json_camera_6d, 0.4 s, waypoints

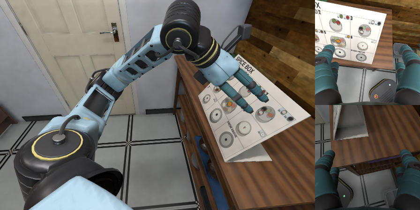R 417 217 265, 12 1 99, 99 6 -12, 112, tips 19 -66 131, 19 66 131, -19 66 131, -19 -66 131. L 206 -44 360, 75 43 51, 19 60 -78, 112, tips 19 66 131, 19 -66 131, -19 -66 131, -19 66 131. Base. Head 45 42. Camera 537, 0 -74 -67
{"right": {"position": [0.417, 0.217, 0.265], "rotation": [0.061, -0.998, 0.002, 0.990, 0.061, -0.124], "gripper": 0.112, "thumb": [0.019, -0.066, 0.131], "index": [0.019, 0.066, 0.131], "middle": [-0.019, 0.066, 0.131], "ring": [-0.019, -0.066, 0.131]}, "left": {"position": [0.206, -0.044, 0.360], "rotation": [0.639, -0.675, -0.369, 0.189, 0.602, -0.776], "gripper": 0.112, "thumb": [0.019, 0.066, 0.131], "index": [0.019, -0.066, 0.131], "middle": [-0.019, -0.066, 0.131], "ring": [-0.019, 0.066, 0.131]}, "base": [0.000, 0.000, 0.000], "head": [0.785, 0.734]}

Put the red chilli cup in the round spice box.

{"right": {"position": [0.417, 0.217, 0.265], "rotation": [0.060, -0.998, 0.003, 0.990, 0.059, -0.125], "gripper": 0.112, "thumb": [0.019, -0.066, 0.131], "index": [0.019, 0.066, 0.131], "middle": [-0.019, 0.066, 0.131], "ring": [-0.019, -0.066, 0.131]}, "left": {"position": [0.206, -0.044, 0.360], "rotation": [0.638, -0.676, -0.370, 0.188, 0.602, -0.776], "gripper": 0.112, "thumb": [0.019, 0.066, 0.131], "index": [0.019, -0.066, 0.131], "middle": [-0.019, -0.066, 0.131], "ring": [-0.019, 0.066, 0.131]}, "base": [0.011, 0.097, -0.155], "head": [0.784, 0.734]}
